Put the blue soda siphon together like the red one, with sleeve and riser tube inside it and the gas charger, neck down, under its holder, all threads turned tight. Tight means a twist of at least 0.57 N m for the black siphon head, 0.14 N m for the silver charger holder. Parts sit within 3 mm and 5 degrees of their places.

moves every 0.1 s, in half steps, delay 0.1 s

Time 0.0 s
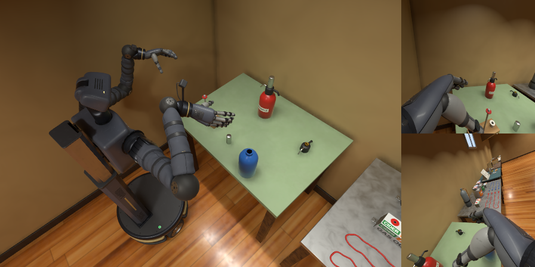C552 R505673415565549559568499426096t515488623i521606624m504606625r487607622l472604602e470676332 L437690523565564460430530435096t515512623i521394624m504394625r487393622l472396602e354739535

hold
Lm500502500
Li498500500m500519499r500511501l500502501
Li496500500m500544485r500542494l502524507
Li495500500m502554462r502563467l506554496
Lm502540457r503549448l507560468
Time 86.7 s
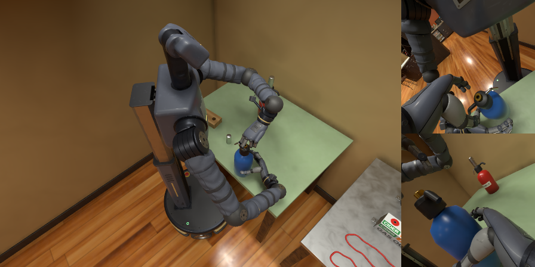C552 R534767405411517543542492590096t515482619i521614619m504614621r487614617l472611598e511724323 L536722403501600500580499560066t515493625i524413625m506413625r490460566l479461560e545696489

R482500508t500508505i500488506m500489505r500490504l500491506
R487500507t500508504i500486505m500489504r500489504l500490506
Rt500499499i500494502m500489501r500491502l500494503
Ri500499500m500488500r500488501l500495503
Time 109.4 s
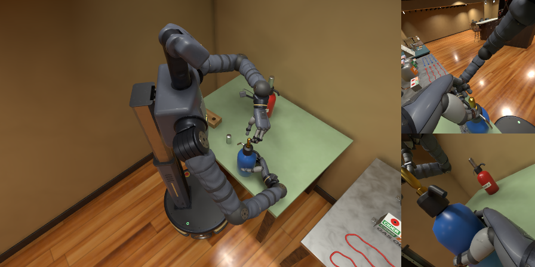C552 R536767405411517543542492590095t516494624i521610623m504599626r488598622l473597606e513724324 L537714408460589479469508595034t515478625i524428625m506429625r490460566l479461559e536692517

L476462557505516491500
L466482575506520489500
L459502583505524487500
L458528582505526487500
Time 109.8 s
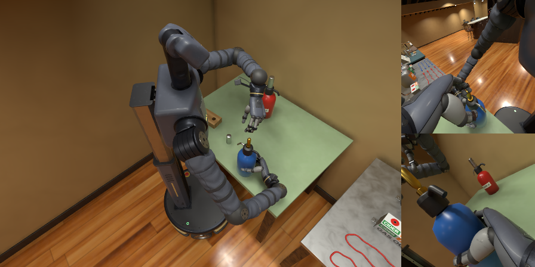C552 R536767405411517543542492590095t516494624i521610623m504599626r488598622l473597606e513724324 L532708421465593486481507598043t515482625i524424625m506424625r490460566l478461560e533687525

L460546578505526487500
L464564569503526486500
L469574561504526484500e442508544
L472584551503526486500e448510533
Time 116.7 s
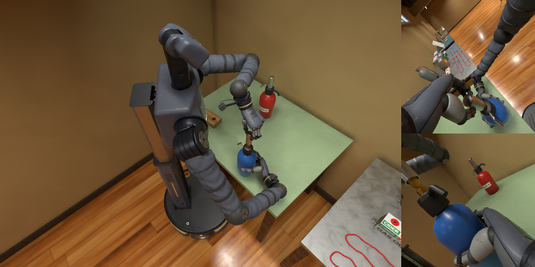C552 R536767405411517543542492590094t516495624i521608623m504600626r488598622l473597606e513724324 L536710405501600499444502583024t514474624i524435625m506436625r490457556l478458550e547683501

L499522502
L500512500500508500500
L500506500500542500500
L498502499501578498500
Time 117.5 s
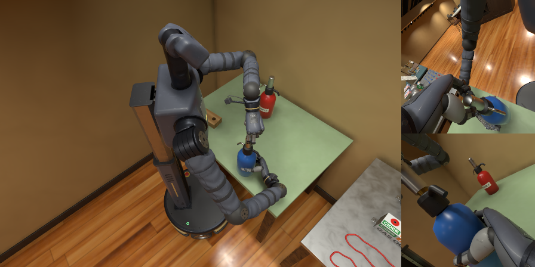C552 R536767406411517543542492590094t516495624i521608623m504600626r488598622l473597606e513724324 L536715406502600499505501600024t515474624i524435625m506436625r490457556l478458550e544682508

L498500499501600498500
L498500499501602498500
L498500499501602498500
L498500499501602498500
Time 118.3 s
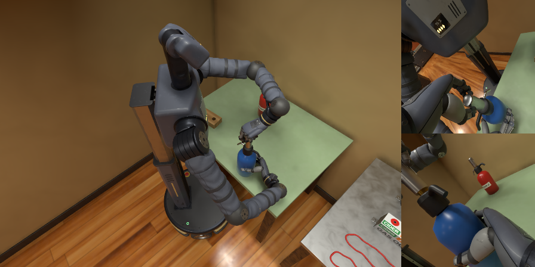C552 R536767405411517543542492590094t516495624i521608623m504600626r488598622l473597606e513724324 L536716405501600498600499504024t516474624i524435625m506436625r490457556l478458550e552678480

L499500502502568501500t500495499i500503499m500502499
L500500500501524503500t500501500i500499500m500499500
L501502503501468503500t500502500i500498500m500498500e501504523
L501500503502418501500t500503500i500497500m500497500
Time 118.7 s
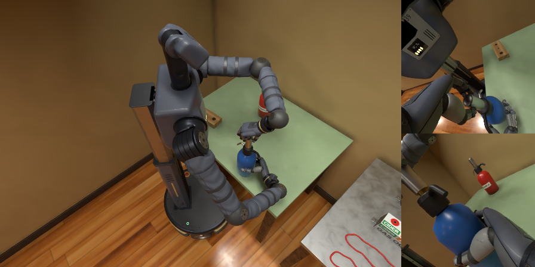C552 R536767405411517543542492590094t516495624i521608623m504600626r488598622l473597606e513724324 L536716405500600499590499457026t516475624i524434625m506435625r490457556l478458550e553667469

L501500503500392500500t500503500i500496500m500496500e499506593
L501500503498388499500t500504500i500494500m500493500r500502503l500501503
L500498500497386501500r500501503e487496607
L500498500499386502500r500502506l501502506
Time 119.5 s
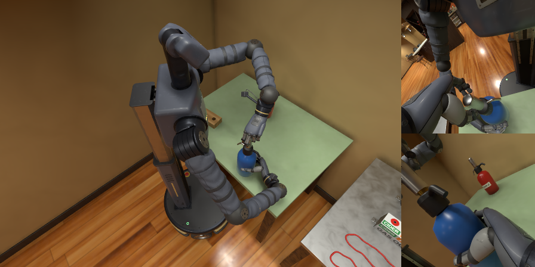C552 R536767405411517543542492590094t515495624i521608623m504600626r488598622l473597606e513724324 L536716405500600501551499586039t515480624i524426625m506426625r490459562l478460556e549662503

L497498501499424502500m501500500r500500502e489462519
L497500501499426502500r500500502l500500502e496512511
L497500501500422500500e503564506
L500500500500418500500l501500501e507592488
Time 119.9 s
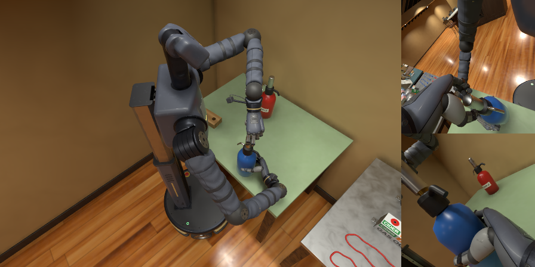C552 R536767405411517543542492590094t515495624i521608623m504600626r488598622l473597606e513724324 L536716406500600500496500600039t515480624i524426625m506427625r490459564l478460558e547655508

L501498498500408500500r500501501e512594457
L501498498500394500500t500499500i500501500m500501500
L501498498500388500500t500490500i500504500m500504500
L501498498501388498500e523512378
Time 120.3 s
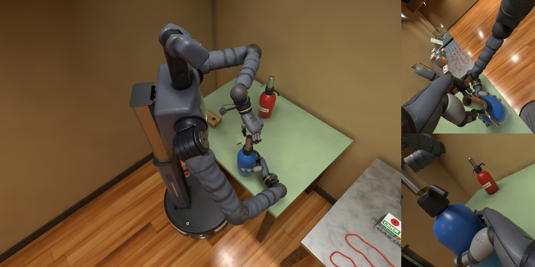C552 R536767405411517543542492590094t515495624i521608623m504600626r488598622l473597606e513724324 L536716406499600500435499576039t515480624i524427625m507427625r490460566l479460559e549671500

L498498499501418498500t500496500i500505500m500504500e516496404
Lt500502500i500504500m500504500
L502500501503492499500i500504500m500504500
Lt500499500i499500500m499500500
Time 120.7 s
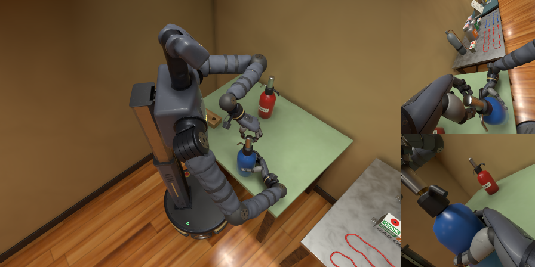C552 R536767405411517543542492590094t515495624i521608623m504600626r488598622l473597606e513724324 L536715405500600498404500529028t515475624i524432625m507432625r490460566l479460559e552672483

Lt501491498i499502499m499502499r500500499l500500499
L498502499502530501500t501484496i499505498m500504498r500500497l500500497
L500502500500572500500t501483495i499507498m500506498
L501500503500598500500i499507498m500506498r500500497l501500498
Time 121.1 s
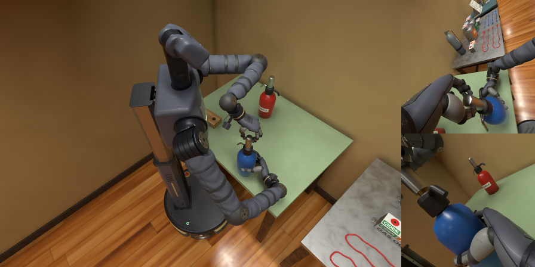C552 R536767405411517543542492590094t515495624i521608623m504600626r488598622l473597606e513724324 L536715405500600500407500536025t515473624i523433625m506433624r490460565l479460558e552672485

L501500503498604499500t501485496i499508498r500500497l501499498e475482605
L502500501498600499500l501499498
L501500498498594499500r500500497l500500498e481466556
L502500496499588502500l500500498
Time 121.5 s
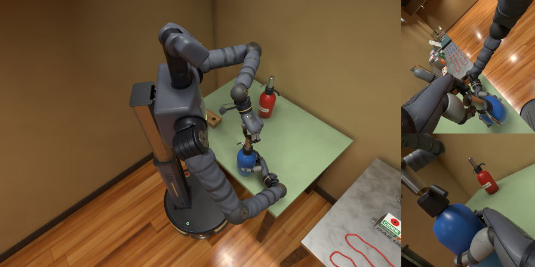C552 R536767406411517543542492590094t515495624i521608623m504600626r488598622l473597606e513724324 L536716406500600500453500588024t516473624i524434625m506434624r490460561l479460555e548668505

L502498496499584502500r500499497l500500498
Rt500528501i500491503r500493501 L501498498497582501500
L501500498497584501500r500499498l500499498e507510483
L501500498500588500500
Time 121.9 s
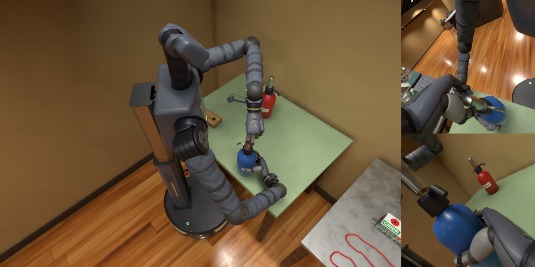C552 R536767406411517543542492590094t515495624i521608623m504600626r488599622l473597606e513724324 L536715406500600500514500599024t516473624i524434625m506434624r490459558l479460553e547664508

L499500497500592500500
L497500496500598500500t500485496r499499499e520524429
L499500497500604500500
L499498497500606500500
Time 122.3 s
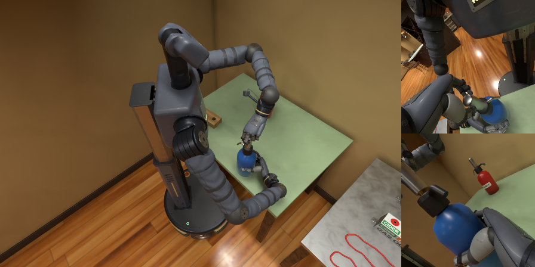C552 R536767405411517543542492590094t515495624i521608623m504600626r487599622l473597606e513724324 L536716406501600500572500569024t516473624i524434625m506434624r490459557l478459551e550669498

L499498497502606501500r500498499e513502405
L498500499502606501500
L496500498503606499500e504472404
L496500498501606498500e500456411
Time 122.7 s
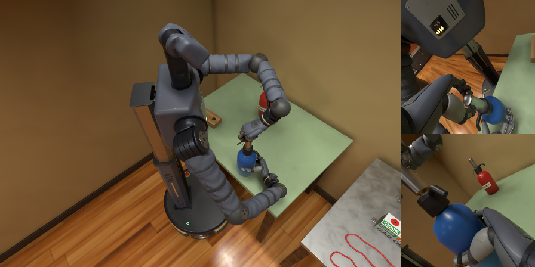C552 R536767405411517543542492590094t516495624i521608623m504600626r487599622l473597606e513724324 L536716405500600499600500500024t516472624i524434625m506434624r490457556l478459551e553670479

L498498499503586499500t499492498i499504499m500503499
L497498501503544499500t500499500i500501500m500501500
L499500502502492501500t500501500i500499500m500499500
L501500503500436500500t500502500i500498500m500497500e504506548
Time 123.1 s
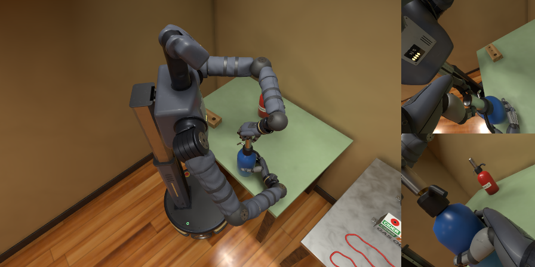C552 R536766405412517543542491590094t516495624i521608623m504600626r488599622l473597606e513725324 L536716405500600499584500445025t516473624i524433625m506433625r490457556l478459551e553664466

L501500503500400500500t500503500i500496500m500496500
L499500502500388500500t500503500i500496500m500496500e500504596
L499500502500386500500t500503500i500498500
L499498502500386500500t500503500i500499500m500498500r500501502l500501502e488490601
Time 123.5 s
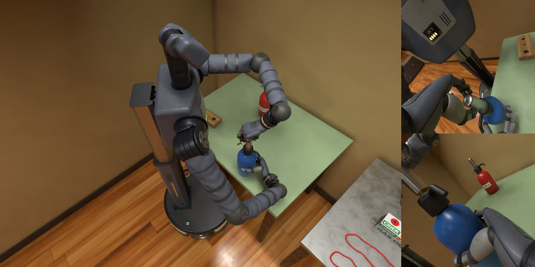C552 R536767405411517543542492590094t516495624i521608623m504600626r487599622l473597606e513724324 L536716405500600499600500503033t516477624i524429625m506429625r490457556l478459551e553666480

L499498502499388502500i500499500r500502506l500502505
L499498502499390502500t500502500i500498500m500498500r500501504l500501504e479468589
L499498502499396502500r500503504e478444570
L497498501500412500500t499501500r500502504l501500502
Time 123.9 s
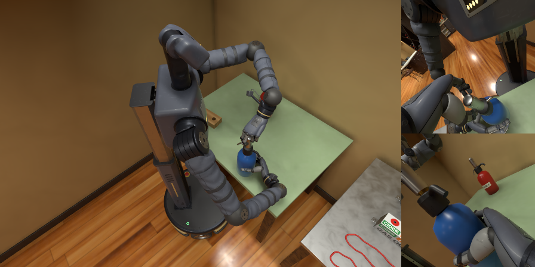C552 R536767405411517543542492590094t516495624i521608623m504600626r487599622l473597606e513724324 L536716405500600500566500575037t516479624i524427625m506427625r490459560l478460555e550662500

L497500501500424500500e484430525
L500500500498430499500
L499500502500434500500r500500502l500500502e491456504
L497500501499436502500r500499502e500512504
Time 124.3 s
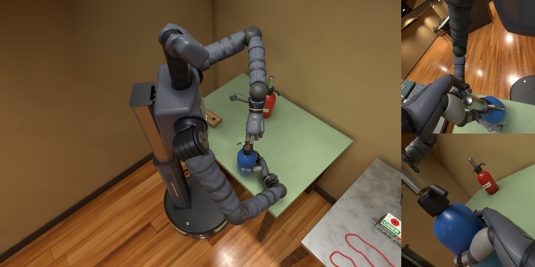C552 R536767405411517543542492590094t516495624i521608623m504600626r487599622l473597606e513724324 L536716405501600500513500599039t515480624i524426625m506426625r490461564l479460557e546648506

L498500499499436502500e508558507
L500500500500424500500l500500501e515590494
L502500501500408500500e521584461
L501498498500394500500t500495500i500506500m500506500l501501501
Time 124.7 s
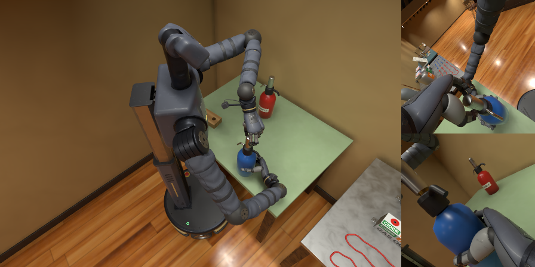C552 R536767405411517543542492590094t516495624i521608623m504600626r487599622l473597606e513724324 L536716406499600500464500593039t515480624i524426625m506426625r490460566l478460559e548657506

L501498498501388498500i500509500m500509500
L499498497501408498500i500504500m500504500e522506401
L498500499501450498500t500496500i500504500m500504500
Rt498528501i501491503 L499500502m500499500
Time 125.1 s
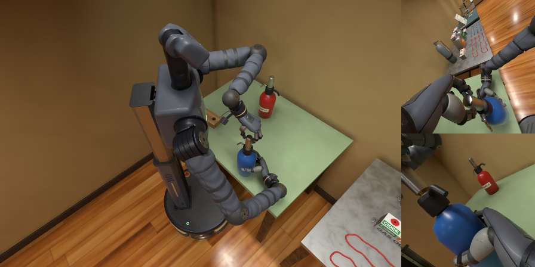C552 R536767405411517543542492590094t516495624i521608623m504600626r487599622l473597606e513724324 L536715405500600499411500545028t515476624i524433625m506433625r490460566l479461560e552664489

Lt500499500
Lt501495499m500502500r500500499l500500499
Lt501489497i499504498m500505498r500500497l500500497
L500500500500504500500t501492498i499503499m500504499l501500497
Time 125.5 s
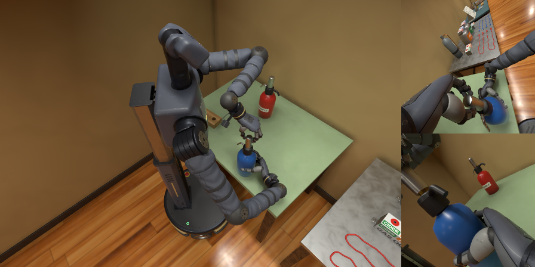C552 R536767405411517543542492590094t516495624i521608623m504600626r487599622l473597606e513724324 L536715405500600499408500539027t515475624i524434625m506432625r490460566l479461560e553664486

L500502500500538500500r500500497
L501502503500578500500t500491498i499504499m500504499r500500497l501499497
L501500503500600500500t500489498i499505499e477486601
Re501498498 L499500502500604500500t500487497i499506499m500505499r500500497l500500498e475474584
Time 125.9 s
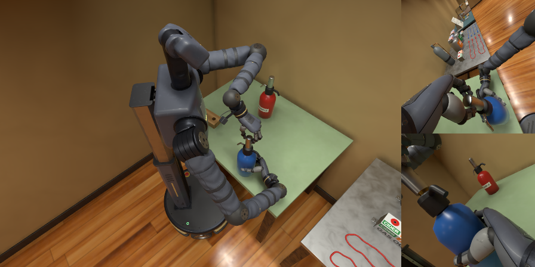C552 R536767405411517543542492590094t515495624i521608623m504600626r487599622l473597606e513724324 L536716405500600500422500562025t516474624i523434625m506434625r490460562l479461556e551663495

L500500500500596500500t500486496i499507498m500506498r500500497l500500498e478460557
L501500498499588502500t500486496i499508498l500500498e485452535
L499500497497582501500r500499498l500499498e491440509
L501500498497574501500
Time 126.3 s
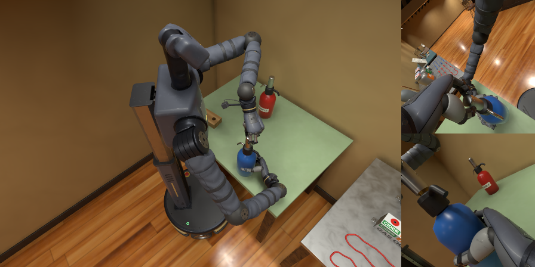C552 R536767406411517543542492590094t515495624i521608623m504600626r487599622l473597606e513724324 L536716406500600501481499598024t516473624i523434625m506434625r490460559l479460553e547655507

L501500498498570499500
L501500498498574499500t499486496r499499499l500499499
L501500498500584500500
L499500497500594500500e522552448
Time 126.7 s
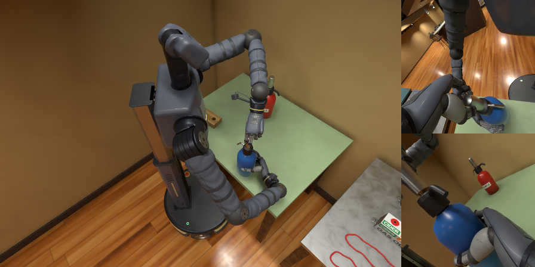C552 R536767405411517543542492590094t515495624i521608623m504600626r487599622l473597606e513724324 L536716406501600500534500594024t516473624i523434625m506434625r490459557l479459552e548655506

L499500497500600500500r500499499
L499500497500604500500e520526417
L498500499500606500500
L498500499501606498500e512506402
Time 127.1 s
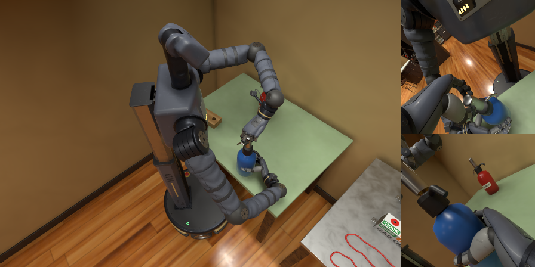C552 R536766406411517543542492590094t515495624i521608623m504600626r488599622l473597606e513724324 L536716405500600499587500550024t516473624i523434625m506434625r490458556l478459551e552664493

L498500499503606499500
L498500499503606499500e501496402
Rt500528501r500493501 L498500499501606498500
L498500499501598498500t498490498i500505499m500504499e494488428
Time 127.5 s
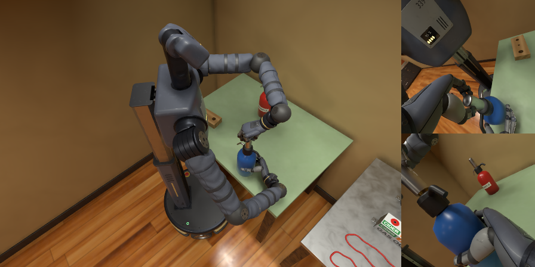C552 R536766405411517543542492590094t515495624i521608623m504600626r488599622l473597606e513724324 L536716405499600499597500476024t516473624i523434625m506434625r490458556l478459551e553665473

L499500502501560498500t500497500i500502500m500501500
L500500500502510496500t500501500i500499500m500499500
L500500500501452498500t500502500i499498500m500498500
L501500503500410500500t500503500i499497500m500497500e507506563
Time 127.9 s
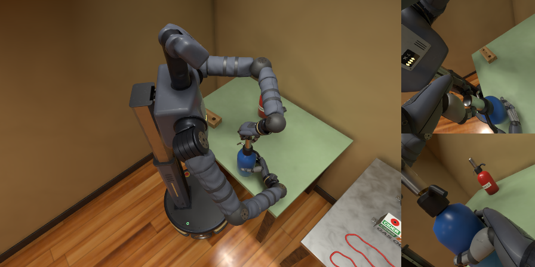C552 R536767405412517543542492590094t515495624i521608623m504600626r488599622l473597606e513724324 L536716405500600499579500438026t516474624i524433625m506433625r490458556l478459551e553663464

L501500503502390501500t500504500i500495500m500495500r500500501
L501500503502386501500t500505500i500495500m500495500r500502503l501502503e499504598
L499500502500386500500t499503500r500502506l500502505
L501500503500386500500m500498500r500501504e486492604
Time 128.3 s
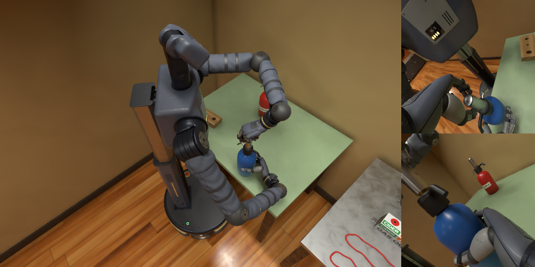C552 R536767405411517543542492590094t516495624i521608623m504600626r488599622l473597606e513724324 L536716405500600500600500507036t516479624i523428625m506428625r490459558l479459552e553665480

L499500502500386500500r500500503
L499498502500390500500r500500502l501500502e478462591
L497498501497404501500r500500502e478442565
L499500502498418499500r500500502l500500502
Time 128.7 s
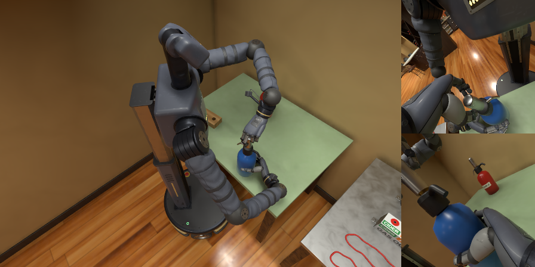C552 R536767405411517543542492590094t516495624i521608623m504600626r488599622l473597606e513724324 L536716405500600501563499578039t515480624i523427625m506426625r490460563l478461556e550661500

L499500502500424500500r500500502l500500502e482422520
L499498502500430500500r500500502
L497500501500434500500e494472503
L496500500500436500500e504532509
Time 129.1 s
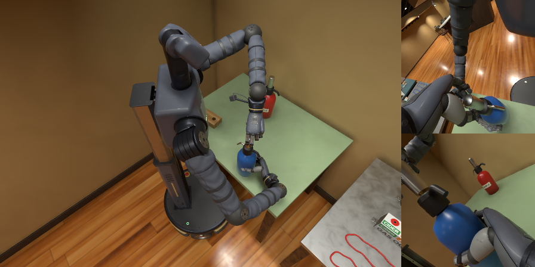C552 R536767405411517543542492590094t516495624i521608623m504600626r487599622l473597606e513724324 L536716406500600500511500599039t515480624i523427625m506426625r490460565l478461559e546645505

L499500502500426500500e511580501
L502500501500412500500e517590482
L503500499498400499500t500495500i501505500m500505500l500500501
L501498498498392499500
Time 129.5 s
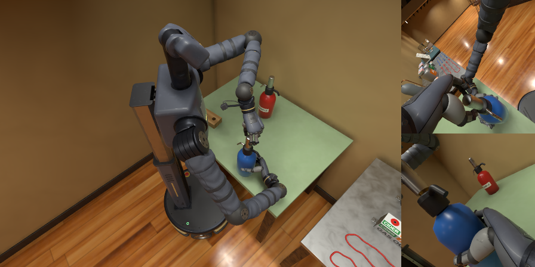C552 R536767405411517543542492590094t516495624i521608623m504600626r487599622l473597606e513724324 L536716406499600500458499591039t515480624i523427625m506426625r490460566l479461559e548657505

L501498498500404500500t500495500i500505500m500505500
L499498497501446498500t500496500i500505500m500505500
L500500500t500496500m500504500
Lt500498500i500501500m500501500
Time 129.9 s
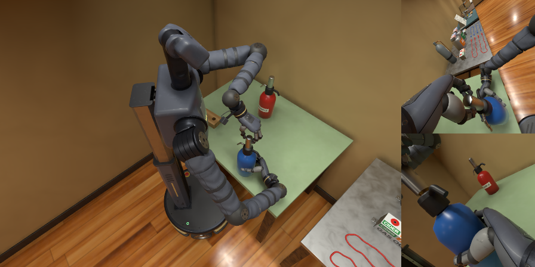C552 R536767405411517543542492590094t516495624i521608623m504600626r487599622l473597606e513724324 L536716405500600499413501549028t515475624i524433626m506432625r490460566l478461560e552662491

Lt501491498i499503499m500503499r500500498l501500498
Lt502485496i499506498m500506497r500500497
L500500500502502501500t502484495i499507498m500507497r500500497l501500497
L500500500502534501500t502483495i499509497m500509497r500500497e495492538
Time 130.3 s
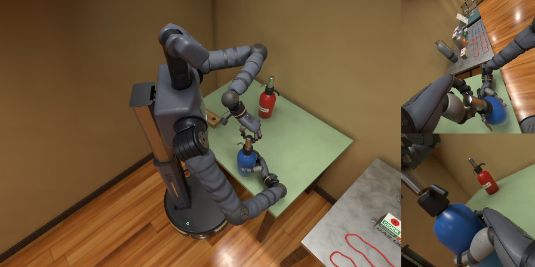C552 R536767405411517543542492590094t516495624i521608623m504600626r487599622l473597606e513724324 L536716405500600499413501549025t515473624i524434625m506433625r490460564l479461558e552662490

L502500501500574500500r500500497l501500497
L501500503498594499500r500500497e474484589
L498502504500594500500t500483495r500500497l500500498e477466567
L498500499500588500500r500499497l500500498
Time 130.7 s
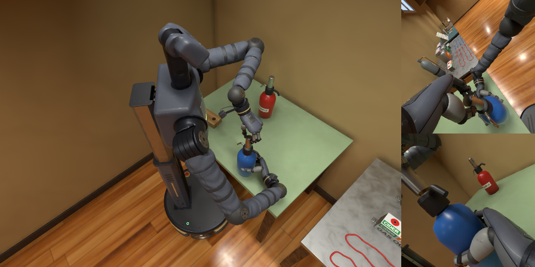C552 R536767405411517543542492590094t516495624i521608623m504600626r487599622l473597606e513724324 L536716406500600500441500581024t516473624i524435625m506435625r490460561l479461555e549660502

L499500497499580502500
L501500498497574501500i498509498r500499498l500499498
L500500500497572501500
L500500500498572499500e505544491
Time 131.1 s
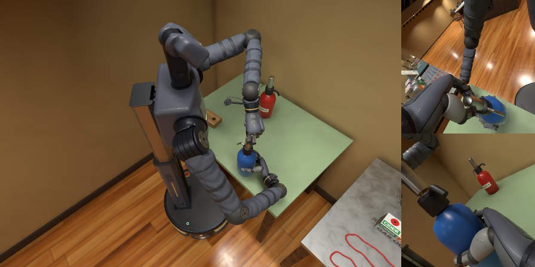C552 R536767405411517543542492590094t516495624i521608623m504600626r487599622l473597606e513724324 L536716406500600500497500600024t516473624i524435625m506434625r491459558l479460553e547654508

L499500497500574500500r499499499l500499499e511572481
L498500499500584500500
L498500499500596500500
L499500497500602500500t499483496m500507498r500498499l500499499
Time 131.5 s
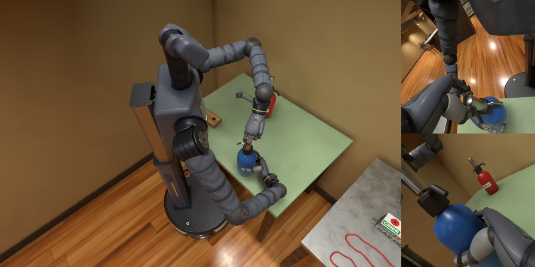C552 R536767406411517543542492590094t516495624i521608623m504600626r487599622l473597606e513724324 L536716406500600500550500587024t516473624i523435625m506435625r490458556l478459551e549665504

L499500497500606500500
L498500499501606498500e517504402
L498500499501606498500t498484495i499508498m500506497e512486402
L498500499501606498500t498486496i499507498e507480404
